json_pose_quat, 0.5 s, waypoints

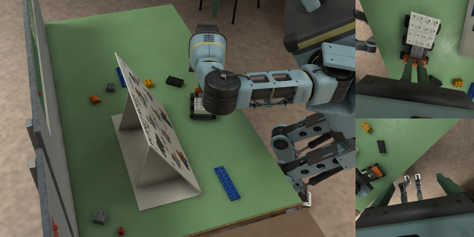R 461 -149 265, 0 0 -100, 0 -100 0, 110. L 465 94 77, 0 0 -100, 99 16 0, 14. Base. Camera 338 1227 981, 14 -71 -69, -98 -20 1
{"right": {"position": [0.461, -0.149, 0.265], "rotation": [0.000, 1.000, 0.000, 0.000], "gripper": 0.110}, "left": {"position": [0.465, 0.094, 0.077], "rotation": [0.000, -0.649, -0.761, 0.000], "gripper": 0.014}, "base": [0.000, 0.000, 0.000]}

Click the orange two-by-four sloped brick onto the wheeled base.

{"right": {"position": [0.461, -0.148, 0.265]}, "left": {"rotation": [-0.002, -0.648, -0.761, 0.002], "gripper": 0.055}}
